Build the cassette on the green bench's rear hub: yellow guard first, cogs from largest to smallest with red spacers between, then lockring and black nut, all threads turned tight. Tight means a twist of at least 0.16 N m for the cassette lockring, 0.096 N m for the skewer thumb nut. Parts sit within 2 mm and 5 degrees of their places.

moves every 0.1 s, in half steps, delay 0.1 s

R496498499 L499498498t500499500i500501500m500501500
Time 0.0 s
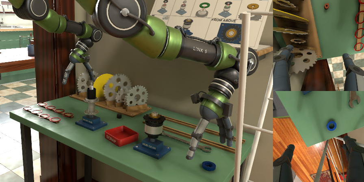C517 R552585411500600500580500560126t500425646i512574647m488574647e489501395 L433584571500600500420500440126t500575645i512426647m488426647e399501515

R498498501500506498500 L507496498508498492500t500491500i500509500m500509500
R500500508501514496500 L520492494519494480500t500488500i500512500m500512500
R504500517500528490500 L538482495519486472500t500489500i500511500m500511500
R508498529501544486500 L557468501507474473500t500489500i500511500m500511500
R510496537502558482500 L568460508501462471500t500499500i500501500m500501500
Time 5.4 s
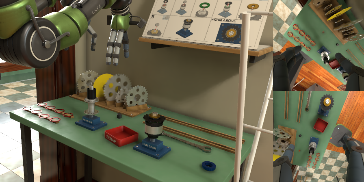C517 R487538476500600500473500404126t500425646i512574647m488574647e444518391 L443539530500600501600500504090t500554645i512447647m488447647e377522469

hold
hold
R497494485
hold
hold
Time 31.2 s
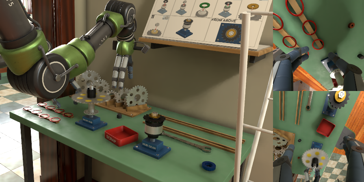C517 R492559480500600500473500404126t500425646i512574647m488574647e447536395 L432595514511599494593492535051t500534645i512467646m488466647e356546442

L500518500510480519500
L498510500
hold
hold
hold
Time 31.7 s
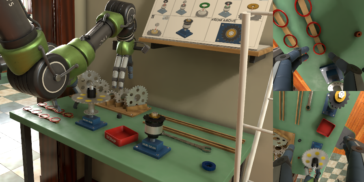C517 R492559480500600500473500404126t500425646i512574647m488574647e447536395 L432599514500600500589500545051t500534645i512467646m488466647e356546444

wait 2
L500510498500494500500
L500522500500488500500
L500532500500486500500
L502534500500488500500
L500530500500492500500
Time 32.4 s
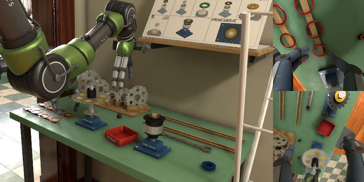C517 R492559480500600500473500404126t500425646i512574647m488574647e447536395 L432603514500600500586500550051t500534645i512467646m488466647e356546444

L500524500
hold
L499506498
hold
Lt500495500i500505500m500505500
Lm500505500
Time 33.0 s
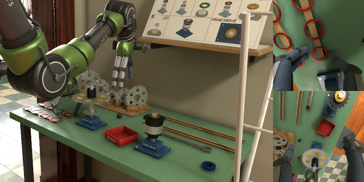C517 R492559480500600500473500404126t500425646i512574647m488574647e447536395 L432607515500600500585500553051t500534645i512467646m488466647e356546444

Lt500495500m500505500
Lt500495500i500505500m500505500
Lt500495500m500505500
Lt500495500i500504500m500505500
Lt500501500i500499500m500505500
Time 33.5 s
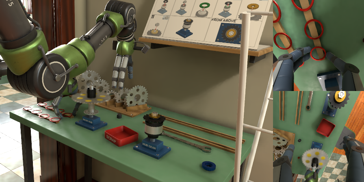C517 R492559480500600500473500404126t500425646i512574647m488574647e447536395 L432606515500600500585500553040t500528645i512473646m488470647e356546444

Lt500501500m500505500
Lm500505500
Lm500505500
Lt500497499i500502499m500502499
Lt500493498i500505499m500504499
L500494498t500492498i500505499m500505499
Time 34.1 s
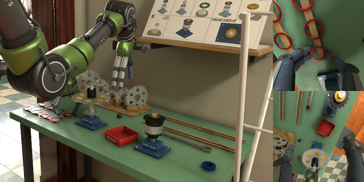C517 R492559480500600500473500404126t500425646i512574647m488574647e447536395 L432606514500600500585500553039t500529646i512472646m488474647e356546444

L499482498t500494499
L500462498
L503444495500502498500
L508422492503506497500
L516400485505512495500
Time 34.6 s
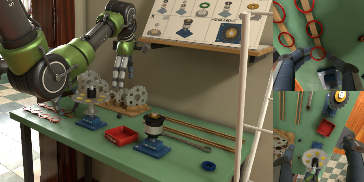C517 R492559481500600500473500404126t500425646i512574647m488574647e447536395 L432603514500600500585500553036t500527645i512473646m488474647e356546444

L521382480506516493500
L526374477506520491500
L533374473506522491500
L542380469506526493500
L559396459505532497500
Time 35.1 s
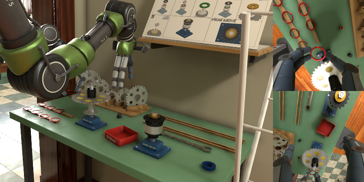C517 R492559480500600500473500404126t500425646i512574647m488574647e447536395 L437580511505600504590494543036t500527645i512473646m488474647e357546445

L580422449499538504500
L590452443496540509500
L589478445493538513500
L570506455493528513500
L544532469494518509500
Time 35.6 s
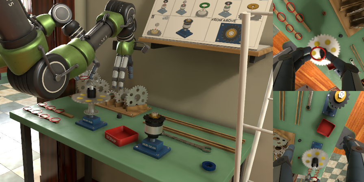C517 R492559480500600500473500404126t500425646i512574647m488574647e447536395 L454562501504600503599496517036t500527645i512473646m488474647e370545454

L519542482
L504540493
L499526496
hold
hold
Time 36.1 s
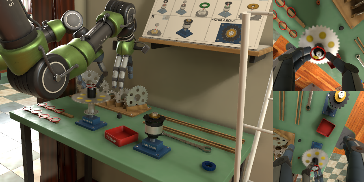C517 R492559480500600500473500404126t500425646i512574647m488574647e447536395 L460569497499600500600501509036t500527645i512473646m488474647e373545455

hold
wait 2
L500500498
L502504499
L502506499
L502508499
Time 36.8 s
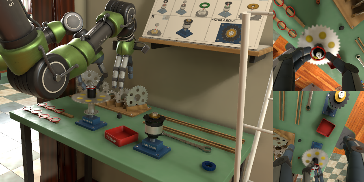C517 R492559480500600500473500404126t500425646i512574647m488574647e447536395 L460570497500600500600500509036t500527645i512473646m488474647e373545455

L500508498
L499508498
hold
hold
hold
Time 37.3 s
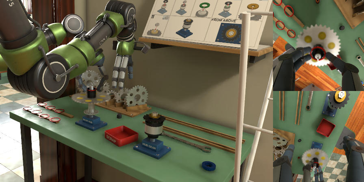C517 R492559480500600500473500404126t500425646i512574647m488574647e447536395 L460572497500600500600500509036t500527645i512473646m488474647e372545454

L498506500
L498512500
L499520498
L499522498
L499520498
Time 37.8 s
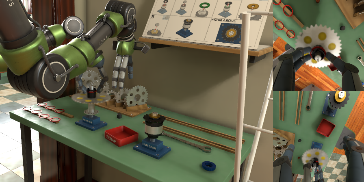C517 R492559480500600500473500404126t500425646i512574647m488574647e447536395 L460574497500600500600500509036t500527645i512473646m488474647e372545454

L499516498t500496500i500503500m500504499
Lt500499500i500501500m500501500
Lt500501500i500499500m500499500
Lt500502500i500498500m500498500
Lt500503500i500496500m500496500
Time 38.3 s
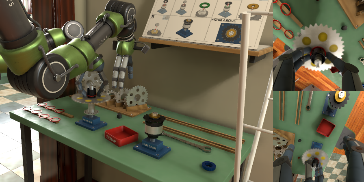C517 R492559480500600500473500404126t500425646i512574647m488574647e447536395 L460577497500600500600500509038t500528646i512473646m488474647e371545454

Lt500504500i500495500m500495500
Lt500504500i500497500m500495500
Li500498500
Lt500502500
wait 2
L500486500
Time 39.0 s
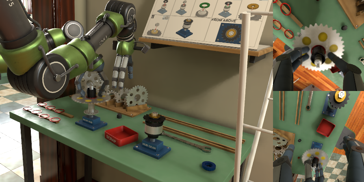C517 R492559480500600500473500404126t500425646i512574647m488574647e447536395 L460577497500600500600500509049t500533645i512468646m488467647e371545454

L500470500
L498442501502502499500
L494422507504506499500t500496500i500504500m500505500
L483430537510522500500t500488500i500512500m500512500
L469456571518538500500t500488500m500513500
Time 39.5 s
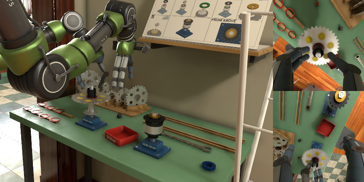C517 R492559480500600500473500404126t500425646i512574647m488574647e447536395 L460569498500600501600500508048t500533645i512468646m488468647e373545455

L455486600525552500500t500488500i500512500m500512500
L451504612530556497500t500497499i500502500m500503499
L450514615530558495500t500494498i500505499m500505498
L448518615531556491500t500499500i500501500m500501500
L448520615531554489500t500497500i500503500m500503500
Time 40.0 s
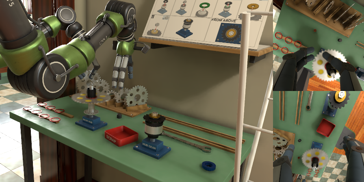C517 R492559481500600500473500404126t500425646i512574647m488574647e447536395 L451566521506598519595500469019t500518644i512482646m488482646e373544459

L448520615530552485500t500495499i500504499m500504499
L449520617531550481500t500500501i500501500m500501500
L447520617532548479500t500498500i500502500m500502500
L447518617531544474500t500501500i500500501m500499500
L447518617531542473500t500501501m500499501
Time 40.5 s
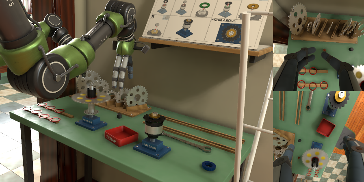C517 R492559480500600500473500404126t500425646i512574647m488574647e447536395 L440570546528590534577500436014t500516645i512484646m488485646e370544465

L448518613530538470500t500502501
L452518608528534470500
L460514591522528470500
L466512574518522476500
L475506552512514482500
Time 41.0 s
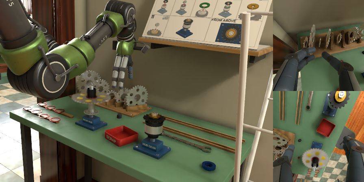C517 R492559481500600500473500404126t500425646i512574647m488574647e447536395 L430574570556573539557500418016t500517646i512484647m488483647e368541477

L484502531509508488500
L490500514
L497498503503502497500
hold
hold
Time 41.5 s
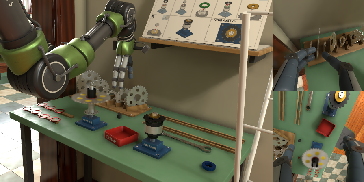C517 R492559480500600500473500404126t500425646i512574647m488574647e447536395 L427575576564566539553500415016t500517646i512484647m488483647e366538484

hold
L506506501500500502500
L515514506
L522522509500500502500
L526524512
L524522512
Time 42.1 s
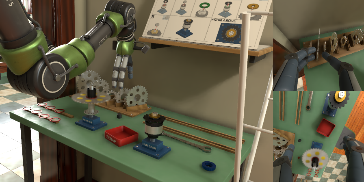C517 R492559481500600500473500404126t500425646i512574647m488574647e447536395 L430578578563567539553500415016t500517646i512484647m488483647e367538486

L519516509t500495500i500505500m500505500
L510510502m500506500
Lt500494500i500505500m500506500
L500498498t500494500i500506500m500506500
Lt500494500i500506500m500506500
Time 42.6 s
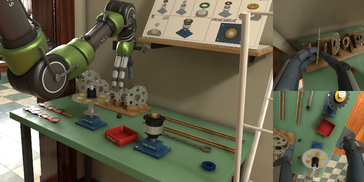C517 R492559481500600500473500404126t500425646i512574647m488574647e447536395 L433581579563567539553500415007t500512646i512489647m488488647e369536488

Lt500494500i500506500m500506500
L500496498t500495498i500504498m500504498
L500486498t500487493i500510495m500510495
L499470496t500480487i500515491m500516491
L499448494500498498500t500480487i500516491m500516491
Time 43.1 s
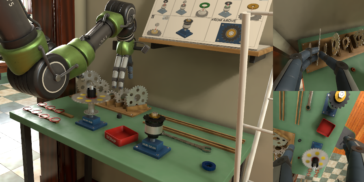C517 R492559481500600500473500404126t500425646i512574647m488574647e447536395 L433580580563567539553500415000t500507645i512493647m488493647e369536488

L500428490499498496500t500480488i500517491m500517492
L503408480495494486500t500480489
L504396466491492477500
L506394448485490470500
L509398430479492466500
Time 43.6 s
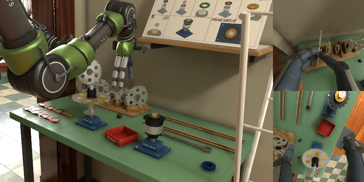C517 R492559481500600500473500404126t500425646i512574647m488574647e447536395 L434563576567563539556493417000t500506644i512493646m488494646e368538485

L512420408471496466500
L516444391462500468500
L519468377456506471500
L520484373449510473500
L520494373444514474500
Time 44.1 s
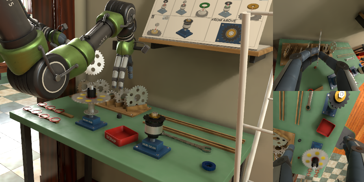C517 R492559481500600500473500404126t500425646i512574647m488574647e447536395 L437550555580555525552460425000t500506644i512493646m488494646e365543472

L520498373442516478500
L520500375439518479500
L519500377439520481500
L520502381438524485500
L519506387437526487500
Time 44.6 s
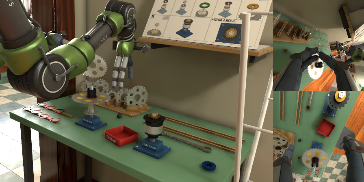C517 R492559481500600500473500404126t500425646i512574647m488574647e447536395 L442549527589545492535423446000t500506644i512493646m488494646e363545459

L517516401436526491500
L515528413438524493500
L512544431446520495500
L507558446455516498500
L504564466471510499500
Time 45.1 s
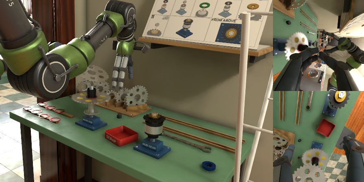C517 R492559481500600500473500404126t500425646i512574647m488574647e447536395 L446555508587529460523405480000t500507644i512493646m488494646e362546453

L500562482486506499500
L500550492
L499536496
hold
hold
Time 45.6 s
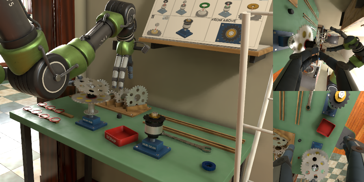C517 R492559481500600500473500404126t500425646i512574647m488574647e447536395 L447566504585524454522403489000t500507644i512494646m488494646e363546455

hold
hold
L500502498497498495500
L500506498494496490500
L501510496494494484500
L499512496494494482500
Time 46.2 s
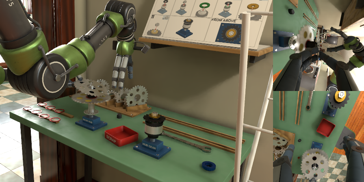C517 R492559480500600500473500404126t500425646i512574647m488574647e447536395 L447567504586522455520402490000t500507644i512494646m488494646e363546455

L499512496
L499510498498498493500
L498506500
L496504501
hold
